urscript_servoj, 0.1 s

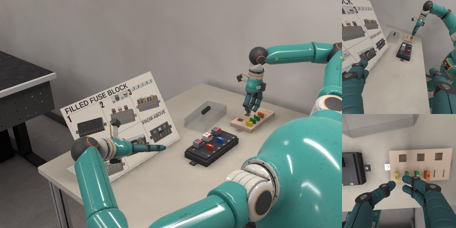R joints 134 99 -93 122 -75 87 -44, 439 -315 98, 9 -2 -100, 7 -100 3, 13, tips 0 -16 145, 12 15 146, -12 14 146. L joints 18 91 28 107 147 -69 45, 440 270 195, 18 -88 -44, -94 -29 19, 126, tips 0 75 145, 12 -74 147, -12 -74 147. Torso joints 370. Base. Camera -332 859 814, 64 -60 -47, -70 -72 -4
servoj([2.3376, 1.7292, -1.6256, 2.1299, -1.3103, 1.5098, -0.7735]) # right
rq_move(228) # right
set_thumb([0.000, -0.016, 0.145]) # right
set_index([0.012, 0.015, 0.146]) # right
set_middle([-0.012, 0.014, 0.146]) # right
servoj([0.3184, 1.5955, 0.4832, 1.8726, 2.5718, -1.1991, 0.7826]) # left
rq_move(0) # left
set_thumb([0.000, 0.075, 0.145]) # left
set_index([0.012, -0.074, 0.147]) # left
set_middle([-0.012, -0.074, 0.147]) # left
set_torso([0.370])
set_base([0.000, 0.000, 0.0000])

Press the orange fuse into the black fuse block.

servoj([2.2806, 1.8345, -1.6222, 2.0691, -1.3350, 1.5003, -0.9427]) # right
rq_move(229) # right
servoj([0.3195, 1.5967, 0.4811, 1.8717, 2.5723, -1.1992, 0.7816]) # left
